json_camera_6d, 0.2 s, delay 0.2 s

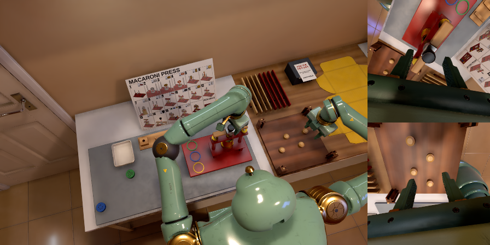R 558 38 1124, 5 43 90, 47 78 -41, 50. L 186 14 1023, 6 43 90, -60 -71 38, 57. Base. Camera 1240, -5 -43 -90
{"right": {"position": [0.558, 0.038, 1.124], "rotation": [0.882, -0.442, 0.164, 0.469, 0.785, -0.405], "gripper": 0.050}, "left": {"position": [0.186, 0.014, 1.023], "rotation": [-0.801, 0.557, -0.218, -0.596, -0.710, 0.376], "gripper": 0.057}, "base": [0.000, 0.000, 0.000]}

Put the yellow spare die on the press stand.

{"right": {"position": [0.557, 0.038, 1.124], "rotation": [0.882, -0.443, 0.163, 0.469, 0.784, -0.406], "gripper": 0.050}, "left": {"position": [0.125, 0.053, 1.036], "rotation": [-0.652, 0.697, -0.298, -0.756, -0.569, 0.325], "gripper": 0.057}, "base": [0.000, 0.000, 0.000]}
